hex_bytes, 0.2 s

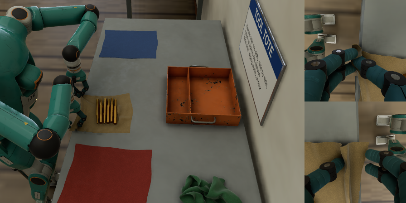R -344 1006 852, 0 100 0, -100 0 4, 29, tips 0 -24 146, 12 22 146, -12 21 146. L -349 1002 1043, 0 100 -1, 100 0 -5, 0, tips 0 5 146, 12 -5 147, -12 -4 148. Base. Camera 1022, 0 71 70, 100 0 0

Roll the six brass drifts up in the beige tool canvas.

80A84B800800800800C6F80080F7FE800800800800800800800800800800800800FFF800800800800800800800800800800800800
